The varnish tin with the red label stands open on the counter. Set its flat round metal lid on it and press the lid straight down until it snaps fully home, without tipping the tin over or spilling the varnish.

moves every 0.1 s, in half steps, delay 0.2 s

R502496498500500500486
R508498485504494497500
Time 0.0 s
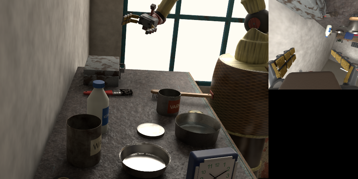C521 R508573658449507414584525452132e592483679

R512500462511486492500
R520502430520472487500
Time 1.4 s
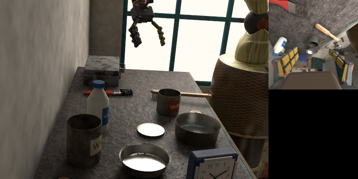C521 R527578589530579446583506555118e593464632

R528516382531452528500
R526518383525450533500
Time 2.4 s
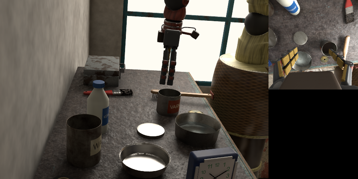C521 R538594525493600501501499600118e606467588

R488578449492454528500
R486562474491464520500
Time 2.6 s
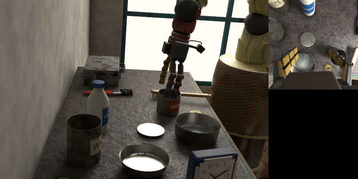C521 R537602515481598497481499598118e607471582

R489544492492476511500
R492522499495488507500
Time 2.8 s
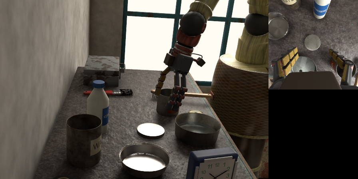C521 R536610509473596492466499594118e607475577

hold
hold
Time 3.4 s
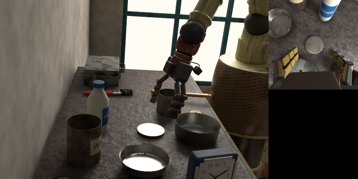C521 R534615508470595486458500591118e606478576

hold
hold
R505494505
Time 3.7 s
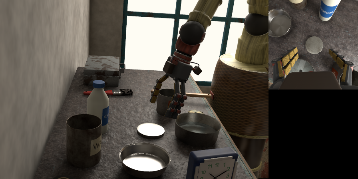C521 R534615508471595486458500591118e606477576

hold
R503494504
hold
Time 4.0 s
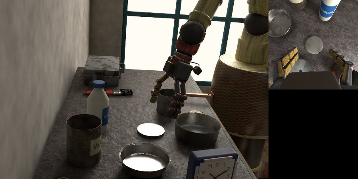C521 R534615508471595486458500591118e606477576

hold
R500498502
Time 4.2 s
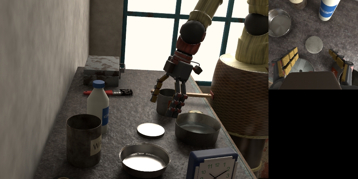C521 R534614509471595486458500591118e606477577

R496510503
R488526502
R482546499
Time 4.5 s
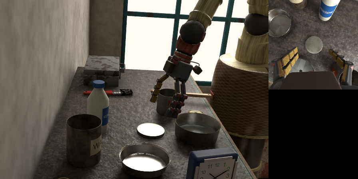C521 R534614509471595486458500591118e606477577

R475558496
R477558495
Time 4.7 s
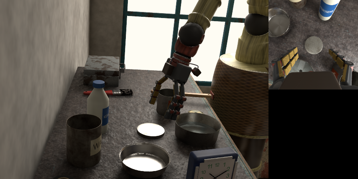C521 R533617509471595486458500591118e604479575

R483548497
R491530497
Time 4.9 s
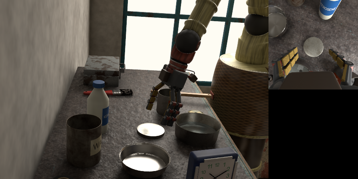C521 R530624508471595487458500591118e601484573

R496516501
R498504500
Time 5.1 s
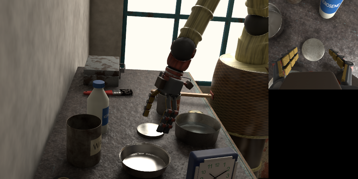C521 R528631507471595487458500591118e598489570

hold
hold
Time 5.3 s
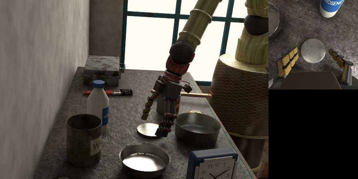C521 R527632507471595486458500591118e597490570

hold
hold
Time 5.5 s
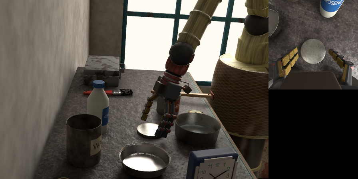C521 R527633507471595486458500591118e597490570

R502500502500500500467
R502502502
hold
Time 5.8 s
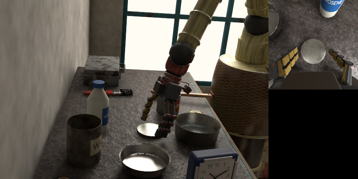C521 R527633507471595486458500591118e597490570

hold
hold
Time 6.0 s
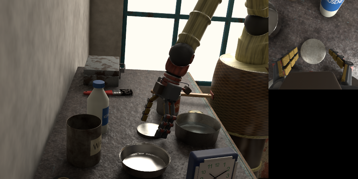C521 R527633507471595486458500591118e597491570

hold
hold
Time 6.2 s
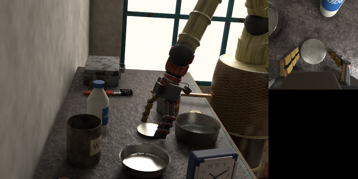C521 R527633507471595486458500591104e597491570

hold
hold
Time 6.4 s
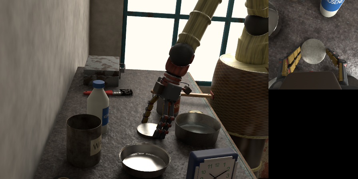C521 R527633507471595486458500591100e597491570

hold
R502480502
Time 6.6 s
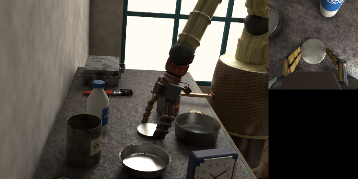C521 R527633507471595486458500591099e597491570

R502460502
R503430504
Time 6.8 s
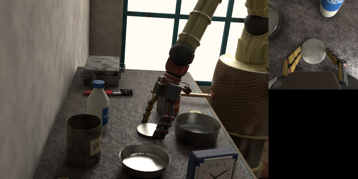C521 R527632507471595486458500591099e597490570

R505412507
R509402521
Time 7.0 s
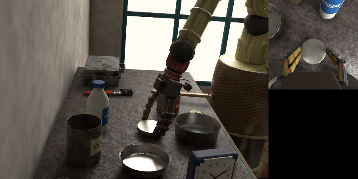C521 R527626507470595486458500591099e599486572

R518408540
R528428564500502500500
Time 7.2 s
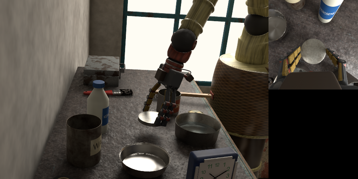C521 R528619508470594486458500591099e601483574

R537452583502506500500
R541478595502506500500
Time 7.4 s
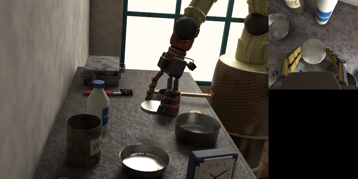C521 R531608514470594486458500591099e606473582

R541494597502506500500
R544502599502506500500
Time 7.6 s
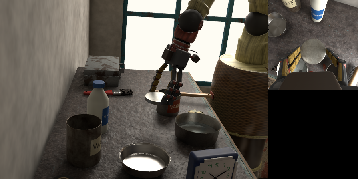C521 R534606522470594486460500592099e609470585

R543502597502506500500
R540500589502506498500
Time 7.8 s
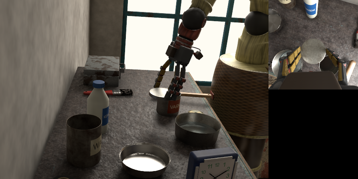C521 R539606534469594487462500593099e614465594

R534500576502506500500
R522500553
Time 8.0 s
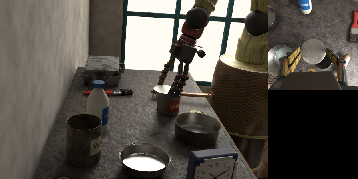C521 R544607544469594488464500593099e617462599

R513498532
R507498517
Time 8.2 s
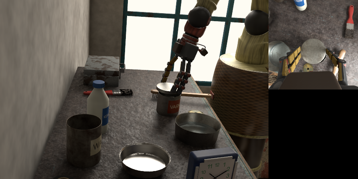C521 R546607549469594488465500594099e618462601

hold
R505496503
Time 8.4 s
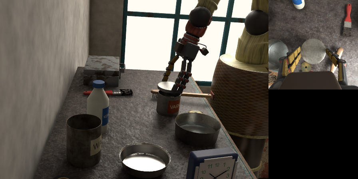C521 R547607552469594489465500594099e619461602

hold
R503496504
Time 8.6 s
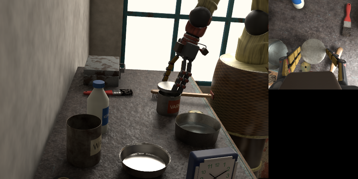C521 R547607552469594489465499594099e620461603

hold
hold
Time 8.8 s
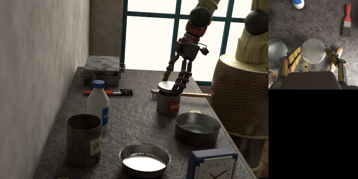C521 R547607552469594489465499594099e620461603

hold
hold
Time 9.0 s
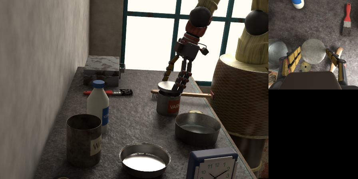C521 R547607552469594489465499594099e620461603

R502506502
R503514504
R503518504
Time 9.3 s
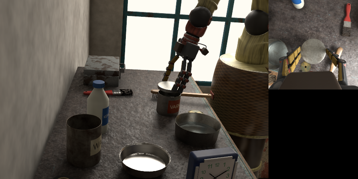C521 R547607552469594489465499594099e620461603

R500514502
R502514502
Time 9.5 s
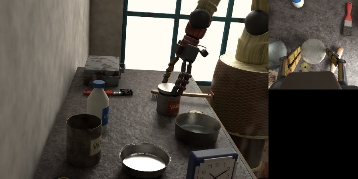C521 R547610552469594489465499594099e618462602

R502512502
R502510502
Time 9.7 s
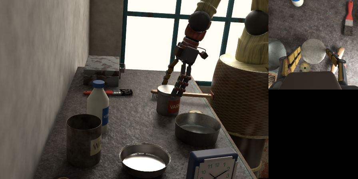C521 R547612552469594489465499594099e618463601

R503506504
hold
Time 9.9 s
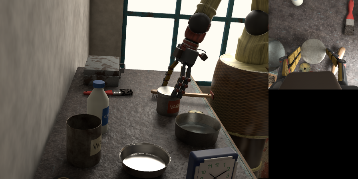C521 R547613552469594489465499594099e617464601

hold
R500504502
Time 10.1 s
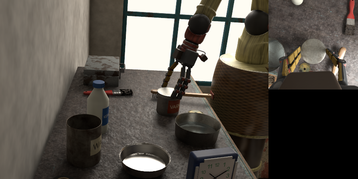C521 R547614552469594489465500594099e617464600

R500508502
R502512502500502500500
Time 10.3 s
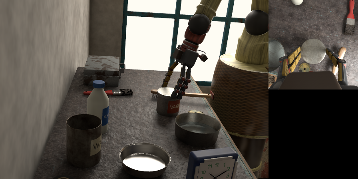C521 R547614552469594489465500594099e617464600

R502516502
R500518502
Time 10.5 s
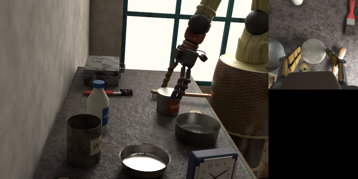C521 R547614552469594489466500594099e616465600

R500520502
hold
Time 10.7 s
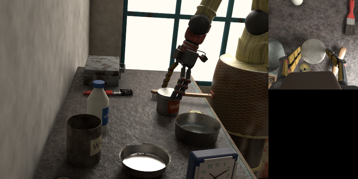C521 R547614552469594489466500594099e616465600

hold
R503508504
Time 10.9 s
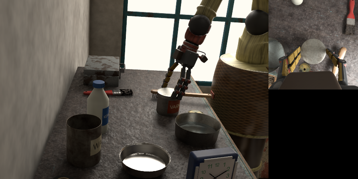C521 R547615552468594489466500594099e616465600

R503498504
R503490504
